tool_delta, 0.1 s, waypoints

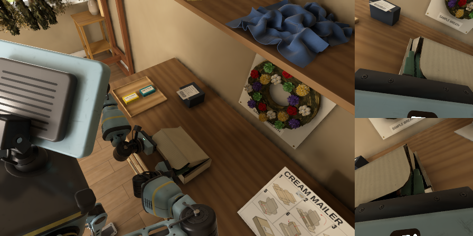R 58 845 396, 82 31 49, 47 14 -87, 2. L -50 839 559, 76 29 59, 64 -12 -76, 2. Base. Camera 946, 2 78 62, 100 -3 0

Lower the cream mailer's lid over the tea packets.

R498497500500499498498 L496501500500496501518 B500500500
